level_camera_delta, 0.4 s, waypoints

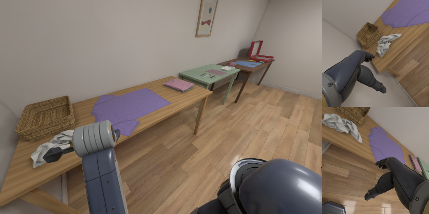R -203 400 251, 0 100 0, -42 0 91, 96, tips 15 -12 123, 21 106 124, 4 106 125, -13 107 122, -28 104 102. L -556 324 96, 0 100 0, 42 0 -91, 96, tips 15 12 123, 21 -106 124, 4 -106 125, -13 -107 122, -28 -104 102. Base. Head -25 35. Camera 1418, 0 58 82, 100 0 0

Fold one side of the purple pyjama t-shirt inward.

R500500500500500500500 L500500500500500500500 B519481506
